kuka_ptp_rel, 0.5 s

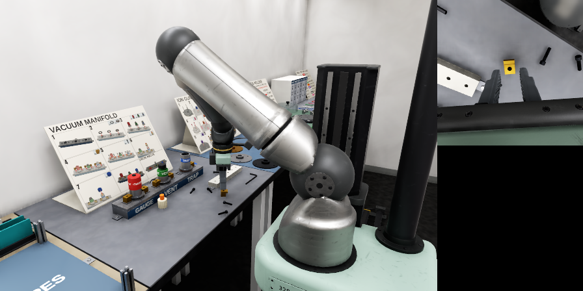R joints 79 51 -59 117 61 50 63, -214 -373 46, 0 0 -100, 83 55 0, 28. Torso joints 513. Base. Camera 582 109 494, -81 -50 -31, -53 85 -1

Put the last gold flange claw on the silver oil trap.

PTP_REL {A1 2.05, A2 2.31, A3 3.25, A4 -0.22, A5 3.22, A6 -2.28, A7 -2.07}
